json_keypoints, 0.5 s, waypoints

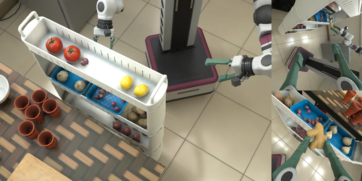R 214 -453 777, 67 -27 -69, -28 -95 11, 40. L 466 -38 911, -40 -68 -62, -38 -50 78, 90. Camera 986 -391 1985, -42 3 -90, 20 98 -5
{"right": {"points": [133.2, -420.4, 859.1, 222.2, -424.8, 773.4, 205.6, -481.8, 779.9]}, "left": {"points": [513.3, 43.3, 985.9, 445.0, -65.0, 954.1, 486.4, -10.4, 868.5]}}

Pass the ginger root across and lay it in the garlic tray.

{"right": {"points": [135.5, -474.2, 876.6, 199.0, -492.6, 773.3, 173.2, -535.8, 777.5]}, "left": {"points": [513.3, 43.0, 986.0, 445.0, -65.2, 954.1, 486.4, -10.6, 868.5]}}
